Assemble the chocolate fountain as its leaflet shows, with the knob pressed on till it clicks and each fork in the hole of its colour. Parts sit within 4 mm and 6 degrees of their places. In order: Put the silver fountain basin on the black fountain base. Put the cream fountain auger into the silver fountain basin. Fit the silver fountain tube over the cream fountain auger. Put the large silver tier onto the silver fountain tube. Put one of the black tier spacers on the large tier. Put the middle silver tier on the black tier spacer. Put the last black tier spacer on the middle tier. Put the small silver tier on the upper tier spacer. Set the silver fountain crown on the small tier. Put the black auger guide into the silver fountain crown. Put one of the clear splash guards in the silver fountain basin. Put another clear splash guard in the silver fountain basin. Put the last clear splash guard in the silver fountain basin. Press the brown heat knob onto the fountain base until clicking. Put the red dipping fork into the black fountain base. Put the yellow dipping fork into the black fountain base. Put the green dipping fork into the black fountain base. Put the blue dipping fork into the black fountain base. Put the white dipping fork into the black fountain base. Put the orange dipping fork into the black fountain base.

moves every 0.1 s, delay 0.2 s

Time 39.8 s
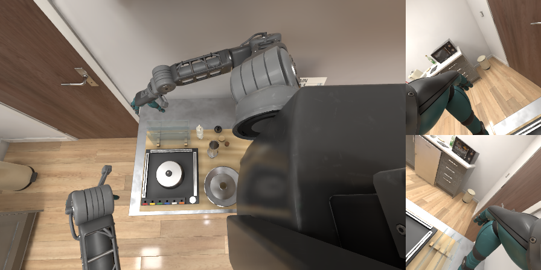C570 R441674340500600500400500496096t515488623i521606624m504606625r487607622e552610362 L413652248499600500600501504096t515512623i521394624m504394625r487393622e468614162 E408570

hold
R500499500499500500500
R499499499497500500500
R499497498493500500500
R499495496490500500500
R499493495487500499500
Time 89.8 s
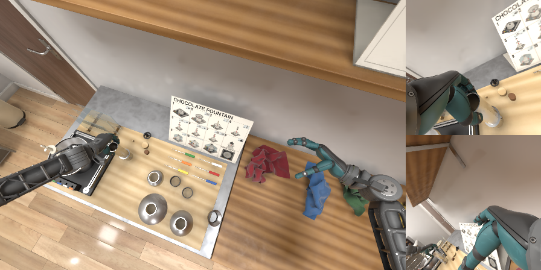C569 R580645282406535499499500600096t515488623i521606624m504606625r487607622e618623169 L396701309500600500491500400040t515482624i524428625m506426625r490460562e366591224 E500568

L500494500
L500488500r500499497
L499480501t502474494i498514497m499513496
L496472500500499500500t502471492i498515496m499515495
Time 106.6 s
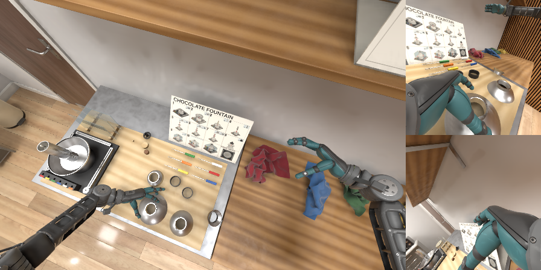C568 R579641283406535501501500600096t515488623i521606624m504606625r487607622e615619169 L435729245546570446423501436096t521510623i521403626m504347602r485388610e383625207 E500568

L500502500r500496500
Lr500496500
Lr500496500
Lr500496500
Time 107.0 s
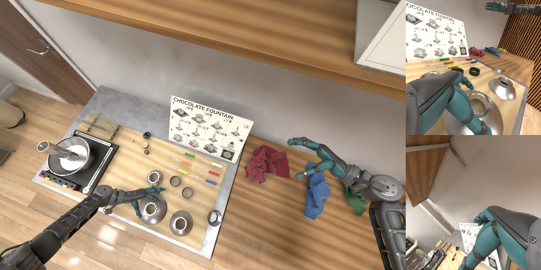C569 R579641283406535501501500600096t515488623i521606624m504606625r487607622e615619169 L435732245545571446423501436096t521510623i521403626m504347602r485383610e386628208 E500568

Lr500496499
Lt500498500i500507501r500496499
Lt499490502i501513501r499496499
Lt498474505i503510502r499496499
Lt500474504i503508501r499496499
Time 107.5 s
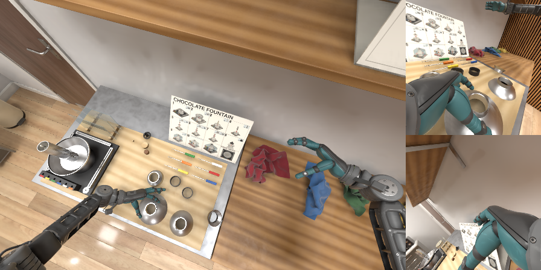C569 R579641283406535501501500600096t515488623i521606624m504606625r487607622e615619169 L435732245545571446423501436096t521510623i521404626m504347602r484377609e386628208 E500568

Lt500476503i501507501r500496499
Lt500486501i500509501r500496499
Lt502491500r500496499
Lt500495500r500496498
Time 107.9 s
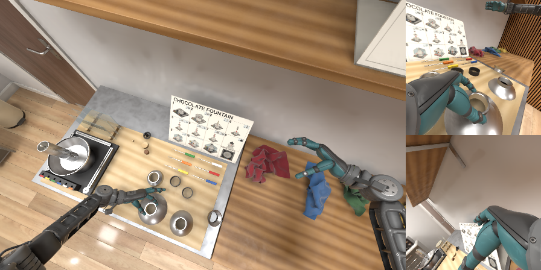C569 R579641283406535501501500600096t515488623i521606624m504606625r487607622e615619169 L435732245545571445423500437089t520486628i524416628m504347602r483371607e386628208 E500568

Lt499496499i499510500r500496498
Lt500495500r500496497
Lt501494500r500496498
Lt502494500i499508500r500496498
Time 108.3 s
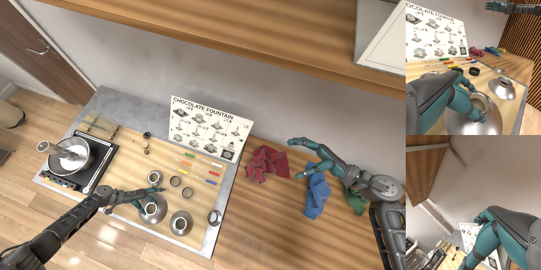C569 R579641283406535501501500600096t515488623i521606624m504606625r487607622e615619169 L435732245545571446423501437089t520486628i524417628m504347602r483366606e386628208 E500568

hold
hold
L499497499
L498494500
L495488503500498501500
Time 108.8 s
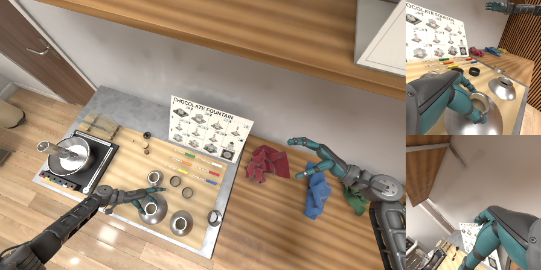C568 R579641283406535501501500600096t515488623i521606624m504606625r487607622e615619169 L435732245545571446423501436089t520487628i524418629m504347602r483361603e386628208 E500568

L491482507500495500500
L481475510500491500500
L474470514500488500500
L468466518500485500500
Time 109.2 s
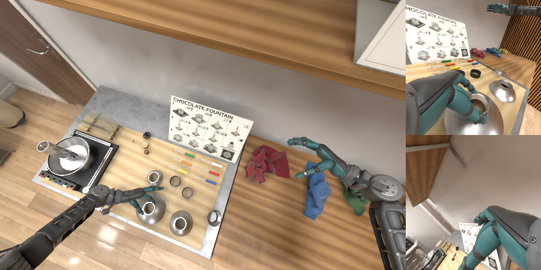C569 R579641283406535501501500600096t515488623i521606624m504606625r487607622e615619169 L433727246547571447425500434089t520487628i523419629m504347602r483361603e381624206 E500568

L466464520500483499500e477468490
L464463519500482499500e479467490
L463464520500482500500e484471485
L464466519500482500500e490479479
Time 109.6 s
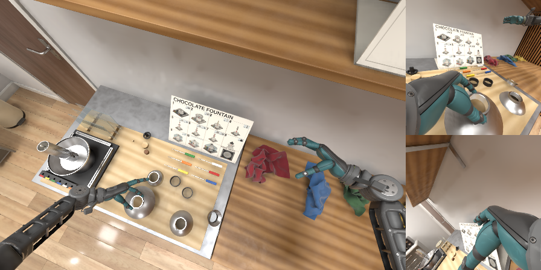C569 R579641283406535501501500600096t515488623i521606624m504606625r487607622e615619169 L420713254557571459441500419089t520487628i523419629m504347602r483361603e371612201 E500568

L464466519500482499500e494483478
L462466519500483499500e497486478
L461467521500483500500e500491478
L461468520500482500500e504497475
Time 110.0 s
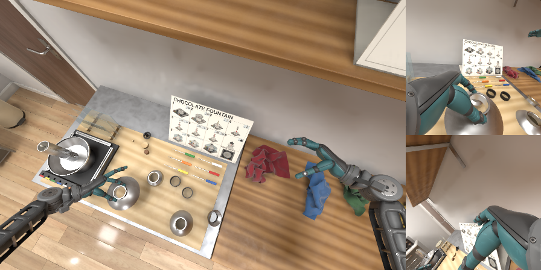C569 R579641283406535501501500600096t515488623i521606624m504606625r487607622e615619169 L405698263566571476465500406089t520487628i523419629m504347602r483361603e366601192 E500568

L461467519500482500500e507501475
L462466519500482500500e509504477
L463465519500482500500e509504481
L464464518501482500500e507502484
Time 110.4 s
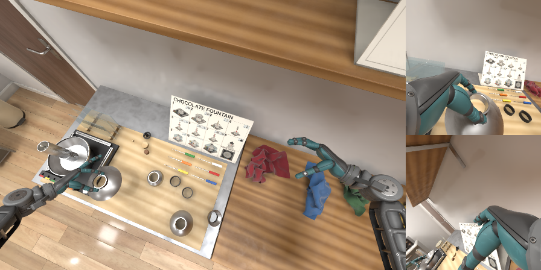C569 R579641283406535501501500600096t515488623i521606624m504606625r487607622e615619169 L388684272570571494491500400089t520487628i523419629m504347602r483361603e367598182 E500568

L465463518501482500500e507503486
L466464517500482499500e506504490
L467466517500482499500e505503493
L467472517500482500500e502500497
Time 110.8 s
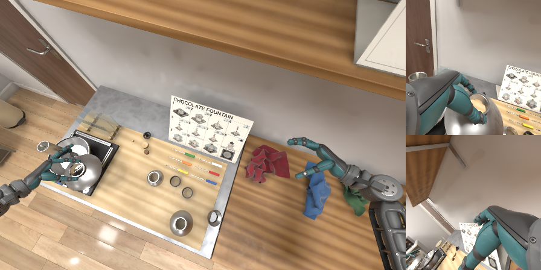C569 R579641283406535501501500600096t515488623i521606624m504606625r487607622e615619169 L372668281569571513518501402089t520487628i523419629m504347602r483361603e371600174 E500568

L466478517500481500500e501502500
L465486517500481500500
L465493518501481500500
L465498518501482500500
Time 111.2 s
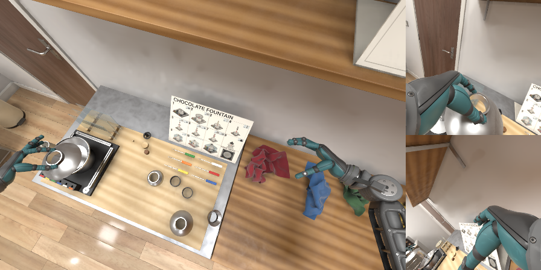C569 R580645282406535499499500600096t515488623i521606624m504606625r487607622e618623169 L356659286562570535549500413089t520487628i523419629m504347602r483361603e375604169 E500568

L465503518500482500500
L466507518500482500500
L468510517500483501500e486484521
L475514512500487501500e489487519
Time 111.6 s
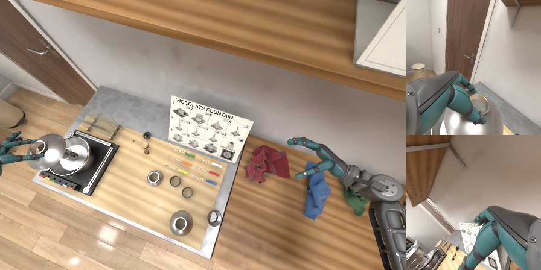C569 R579641283406535501501500600096t515488623i521606624m504606625r487607622e615619169 L341655298553570548567500426089t520487628i523419629m504347602r483361603e369598177 E500568

L483517508500491500500e494496516
L492519503500495500500e499506510
L497518501e503511506
L499514500e504511503
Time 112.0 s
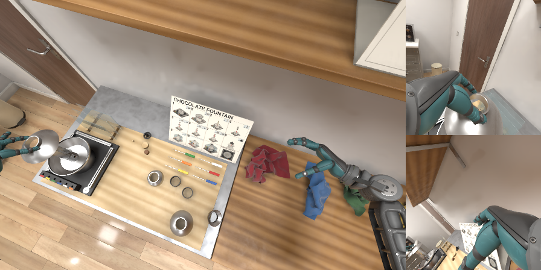C568 R579642283406535501501500600096t515488623i521606624m504606625r487607622e615619169 L330661304543570558580500441089t520487628i523419629m504347602r483361603e365594185 E500568

L501508500e503508502
L500504500
L500501500
hold
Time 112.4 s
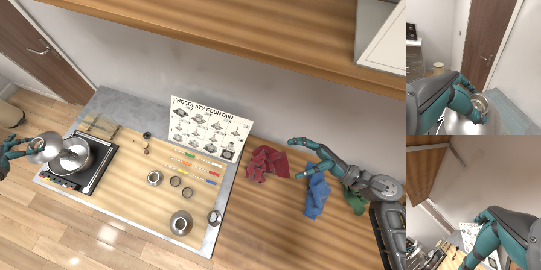C569 R579641283406535501501500600096t515488623i521606624m504606625r487607622e615619169 L329667304542570558581500442089t520487628i523419629m504347602r483361603e366599187 E500568

hold
hold
hold
hold
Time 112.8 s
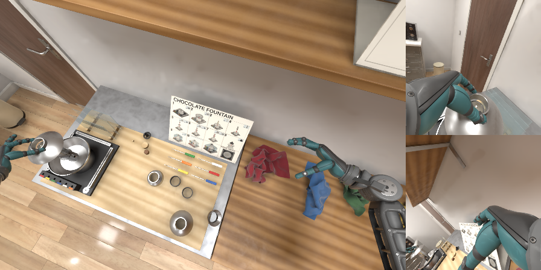C569 R579642283406535501501500600096t515488623i521606624m504606625r487607622e615619169 L329667304542570558581500442089t520487628i523419629m504347602r483361603e366599187 E500568

L499501500501500500500
L499503500502500501500
L499506500
L499509500501500500500
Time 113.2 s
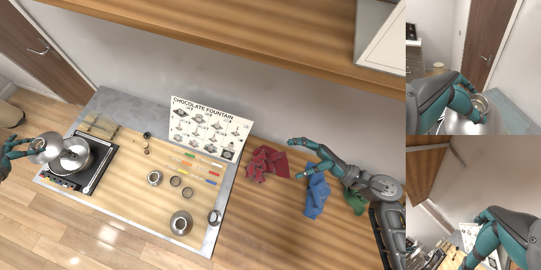C569 R579642283406535501501500600096t515488623i521606624m504606625r487607622e615619169 L329667304542570559581500442089t520487628i523419629m504347602r483361603e367600187 E500568

L499516500
L500524499
L500528499
L499528500
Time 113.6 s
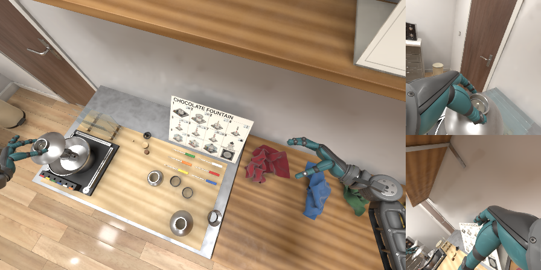C569 R579642283406535501501500600096t515488623i521606624m504606625r487607622e615619169 L329673304542569560581502442089t520487628i523419629m504347602r483361603e372610189 E500568

L499527500
L500528500
L500529499
L499527500
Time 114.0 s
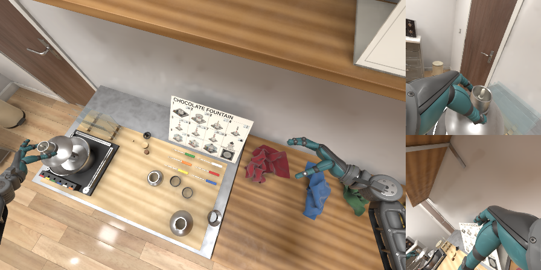C569 R579642283406535501501500600096t515488623i521606624m504606625r487607622e615619169 L329684304542569560581502442089t520487628i523419629m504347602r483361603e377618193 E500568

L499524500
L500520500
L500515499
L499509499
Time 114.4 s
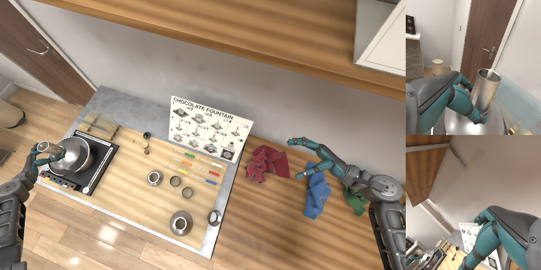C569 R579642283406535501501500600096t515488623i521606624m504606625r487607622e615619169 L329696304542569560581502441089t521487628i523419629m504347602r483361603e383626202 E500568

L499505500
hold
hold
hold
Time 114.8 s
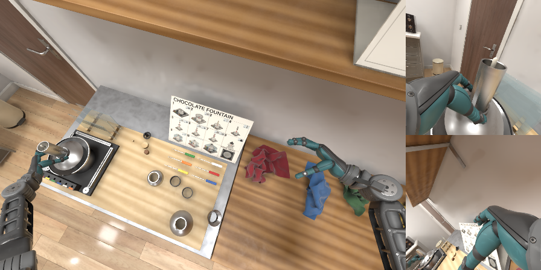C569 R579642283406535501501500600096t515488623i521606624m504606625r487607622e615619169 L329701304541569560581502442089t521487628i523419629m504347602r483361603e385628206 E500568

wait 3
Lt509519497i500492500r499495496
Li500489499
Lt510518497i500486498r499496496
Lt499507498i499492498
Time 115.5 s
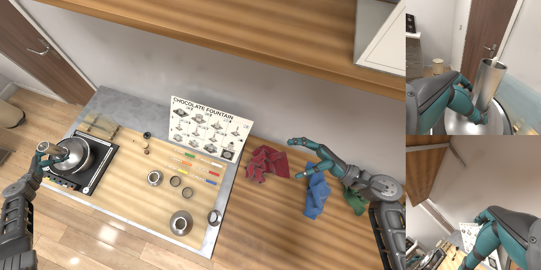C569 R579642283406535501501500600096t515488623i521606624m504606625r487607622e615619169 L329701304541569560581502442096t525494627i523416629m504347602r483358600e385628206 E500568

Lt493502500i499494498
Lt492500500r500499499
Lt494500500i499498499
hold
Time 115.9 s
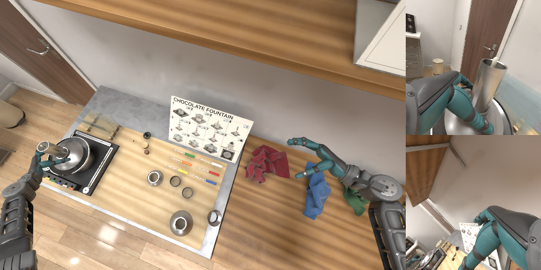C569 R579642283406535501501500600096t515488623i521606624m504606625r487607622e615619169 L329701304541569560581502442096t524506625i522404626m504347602r482355598e385628206 E500568

hold
L499495500
L498491500
L497490493500502500500
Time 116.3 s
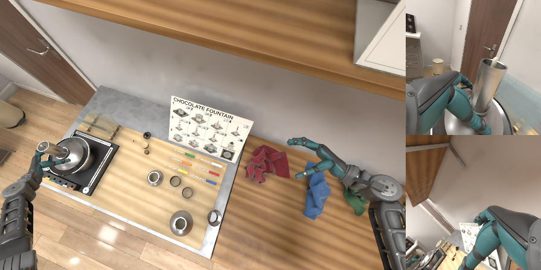C569 R579642283406535501501500600096t515488623i521606624m504606625r487607622e615619169 L329701304541569560581502442096t521506625i521403626m504347602r482355597e385628206 E500568

L497493483500504500500
L500496468499507501500e495494476
L504499457499511501500e496493470
L514501454499514501500e501496468
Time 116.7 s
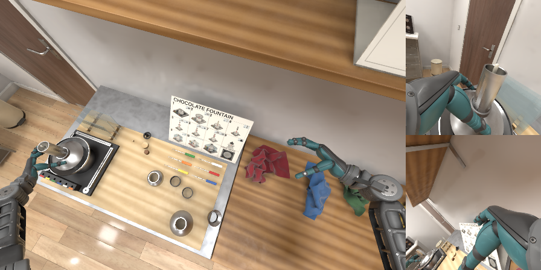C568 R579641283406535501501500600096t515488623i521606624m504606625r487607622e615619169 L328697297544570557578502437096t521506625i521403626m504347602r482355597e383625198 E500568

L526504459499515501500
L537508468498516501500
L544509477498516501500
L548509486499515501500
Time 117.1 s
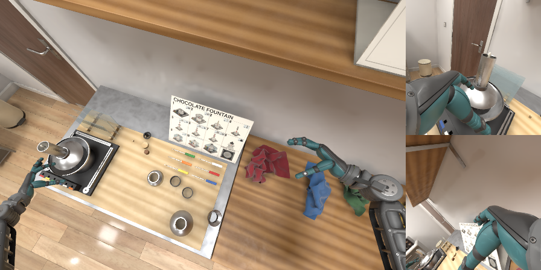C569 R579641283406535501501500600096t515488623i521606624m504606625r487607622e615619169 L336698280552572546564502424096t521506625i521403626m504347602r482355597e384624187 E500568

L550510491499514501500
L551510494499513501500e508500485
L550510496499512501500e507499487
L544509498499511501500e506501491
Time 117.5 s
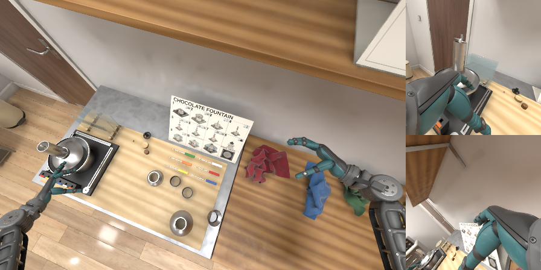C569 R579641283406535501501500600096t515488623i521606624m504606625r487607622e615619169 L360703273560574531544502410096t521506625i521403626m504347602r482355597e390625176 E500568

L536507500500509501500e505502495
L525505500500506500500
L516503499500504500500
L508501500
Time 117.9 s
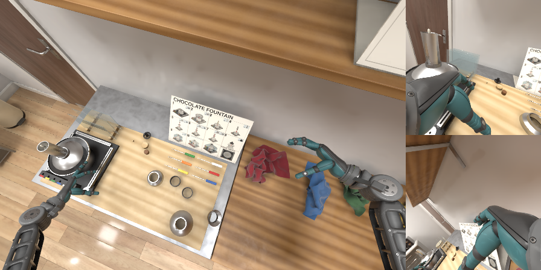C569 R579641283406535501501500600096t515488623i521606624m504606625r487607622e615619169 L376706272562575523532502405096t521506625i521403626m504347602r482355597e391625173 E500568

L502500500
hold
hold
Lt495506499i502491499m501522517r501523517
Lm502546524r504574519
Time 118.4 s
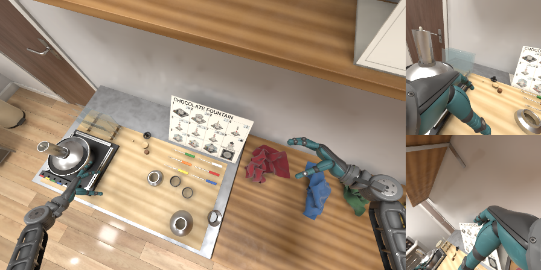C569 R579641283406535501501500600096t515488623i521606624m504606625r487607622e615619169 L379707272562575521530502405096t521506625i521403626m504347602r482355597e392625173 E500568

Li502494499m502540519r507600485
Lt498502499i501499499m501525507r507578450
Lm500508501r504534450
hold
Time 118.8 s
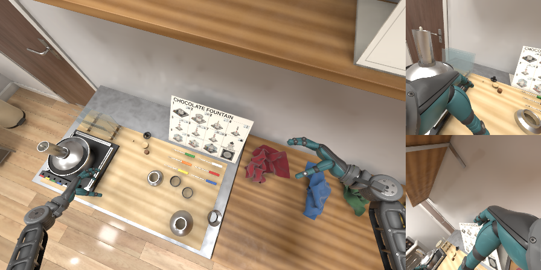C569 R579641283406535501501500600096t515488623i521606624m504606625r487607622e615619169 L378707272562575521530502405096t516511623i523396625m506388624r488444605e392625173 E500568

hold
hold
hold
hold
L506501500500502500500t500490501i500504499m500508500
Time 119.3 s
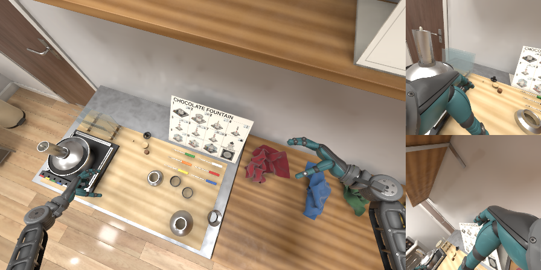C569 R579641283406535501501500600096t515488623i521606624m504606625r487607622e615619169 L378707272562575521530502405096t515512623i523399626m506393625r490460566e392625173 E500568

L513503500500503500500i500509499m500513500
L524505500499505501500t500491501i500509500m500513500
L533507499499508501500t500494500m500506500
L543509498500511501500t500495500i500502500m500501500
L549510498500512502500t500498500i500501500m500501500e504502498
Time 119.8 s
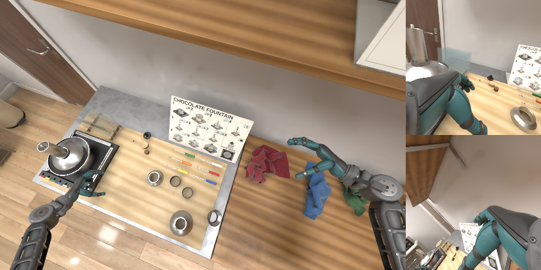C569 R579641283406535501501500600096t515488623i521606624m504606625r487607622e615619169 L386708272563576517524501403080t515502624i523407625m506406625r490460566e394626172 E500568

L552510496500513502500e502501499
L552510495500514502500
L553511495500514502500
L553511495500514502500
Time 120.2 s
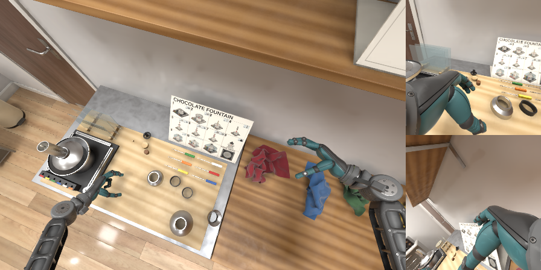C569 R579641283406535501501500600096t515488623i521606624m504606625r487607622e615619169 L407713270563578505506502400076t515499624i523408625m506407625r490460566e395627172 E500568

L552511494499514502500
L552511495500514502500
L552511496500514502500
L553512496500514502500
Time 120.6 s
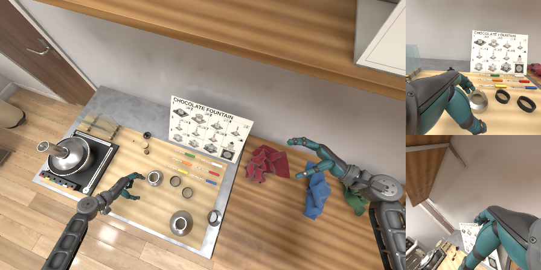C569 R579641283406535501501500600096t515488623i521606624m504606625r487607622e615619169 L428717267560580493487501401077t515499624i523408625m506407625r490460566e397629173 E500568

L553511497500514502500
L553511498501514502500
L553511498501514502500
L551511497500513501500
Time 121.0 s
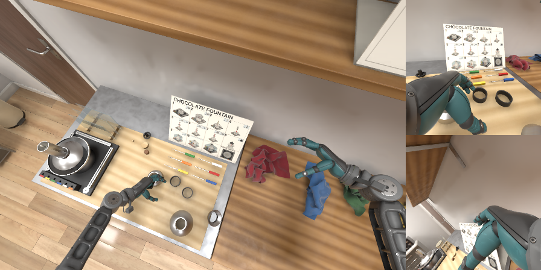C569 R579641283406535501501500600096t515488623i521606624m504606625r487607622e615619169 L451723265555582481466500406077t515499624i523408625m506407625r490460566e401634179 E500568

L545510498500512501500
L538508498501510502500
L527505499501507501500
L517504499500504500500
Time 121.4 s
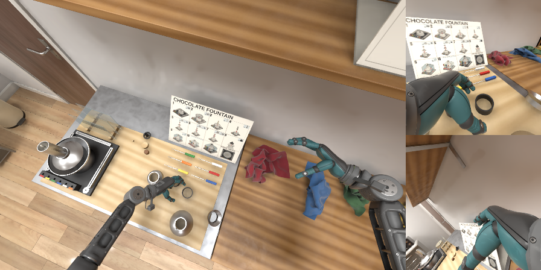C569 R579641283406535501501500600096t515488623i521606624m504606625r487607622e615619169 L472727263548583471448500414077t515499624i523408625m506407625r490460566e408640187 E500568

L507502500500502500500
hold
hold
hold
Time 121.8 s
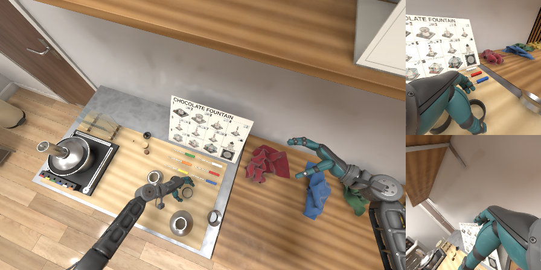C568 R579641283406535501501500600096t515488623i521606624m504606625r487607622e615619169 L481729263545584468442500419077t515499624i523408625m506407625r490460566e412642191 E500568

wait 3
L500503500
L500507499
L501511500
L500514500500500501500
